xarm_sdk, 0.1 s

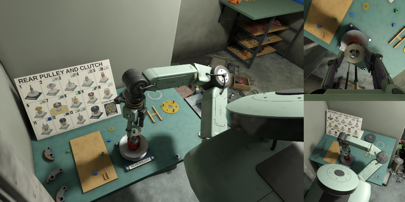R 511 166 1029, 0 0 -100, 57 -82 0, 57. Base. Camera 51 379 1699, 60 -37 -71, -46 -88 7
arm.set_servo_cartesian([510.6, 165.9, 1028.5, -179.9, 0.1, 34.4])
arm.set_gripper_position(407)
base.move(0.0, 0.0, 0.0)

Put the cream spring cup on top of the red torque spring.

arm.set_servo_cartesian([510.6, 165.9, 997.5, -179.7, 0.1, 34.4])
arm.set_gripper_position(374)
